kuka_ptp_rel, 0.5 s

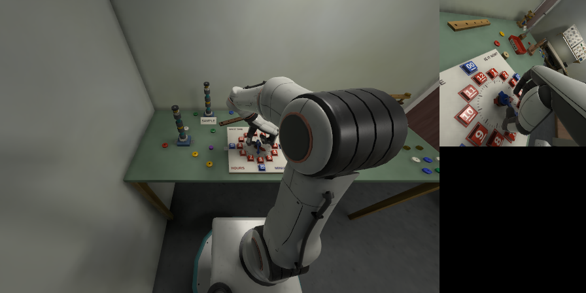R joints -10 9 113 -63 87 78, 510 -51 835, -18 -2 -98, 16 -99 -1, 25, tips 24 34 155, 23 99 156, 9 62 105, -14 57 93, -31 55 85. Torso joints 348. Base. Head 0 50. Camera 18 156 1410, 64 0 -77, 0 -100 0

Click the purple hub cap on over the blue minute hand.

PTP_REL {A1 -0.12, A2 -3.36, A3 4.28, A4 0.92, A5 -1.91, A6 8.77}
GRIP(24.9)
